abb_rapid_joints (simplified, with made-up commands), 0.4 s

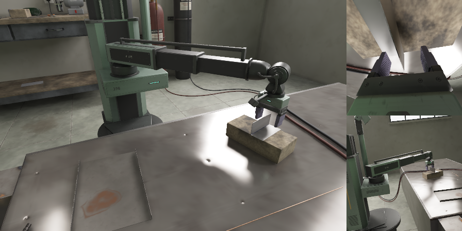R joints -34 183 183 0 -90 110, 681 432 551, 0 0 -100, -97 -25 0, 72. Torso joints 264. Camera 1192 -172 960, -82 32 -48, 38 92 -3
MoveAbsJ [-34.4,182.9,182.9,0.0,-90.3,110.1], v10, fine, tool0;
g_MoveTo 71.5;
Set_torso [263.5];

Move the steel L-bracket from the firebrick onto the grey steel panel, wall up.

MoveAbsJ [-31.0,175.7,175.7,-0.1,-89.8,106.7], v150, fine, tool0;
g_MoveTo 13.7;
